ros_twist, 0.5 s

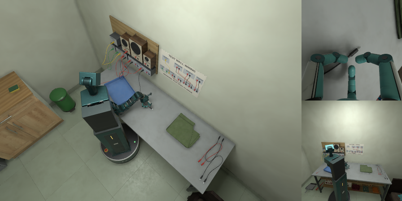R 103 -454 34, -42 -33 -85, -87 40 27, 22, tips 0 -19 137, 16 9 136, -17 10 136. Base. Camera -752 -225 1620, 50 -15 -86, -29 -96 0

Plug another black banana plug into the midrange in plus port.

twist: {linear: {x: -0.021, y: -0.016, z: -0.043}, angular: {x: 0.00, y: 0.00, z: 0.00}}
gripper: {position: 0.022}
thumb: {thumb_x: 0.000, thumb_y: 0.000, thumb_z: 0.000}
index: {index_x: 0.000, index_y: 0.000, index_z: 0.000}
middle: {middle_x: 0.000, middle_y: 0.000, middle_z: 0.000}
cmd_vel: {linear: {x: 0.000, y: 0.000}, angular: {z: 0.000}}
